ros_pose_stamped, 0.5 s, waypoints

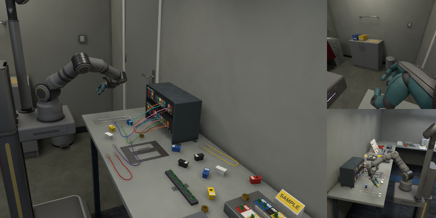R 352 132 172, -68 5 -73, 7 100 0, 13, tips 14 22 91, 14 57 92, 5 37 62. Base. Camera -11 -1476 706, 44 82 -36, 89 -45 5
pose: {position: {x: 0.3519, y: 0.1319, z: 0.1718}, orientation: {x: -0.032, y: -0.930, z: -0.014, w: 0.366}}
gripper: {position: 0.0126}
thumb: {thumb_x: 0.0142, thumb_y: 0.0219, thumb_z: 0.0906}
index: {index_x: 0.0141, index_y: 0.0575, index_z: 0.0920}
middle: {middle_x: 0.0050, middle_y: 0.0368, middle_z: 0.0624}
base: {forward: 0.0000, left: 0.0000, turn_left: 0.000}

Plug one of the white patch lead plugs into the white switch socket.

pose: {position: {x: 0.4083, y: 0.1291, z: 0.0607}, orientation: {x: -0.032, y: -0.930, z: -0.011, w: 0.366}}
gripper: {position: 0.0129}
thumb: {thumb_x: 0.0146, thumb_y: 0.0219, thumb_z: 0.0906}
index: {index_x: 0.0139, index_y: 0.0571, index_z: 0.0918}
middle: {middle_x: 0.0049, middle_y: 0.0370, middle_z: 0.0623}
base: {forward: -0.0001, left: 0.0000, turn_left: 0.000}
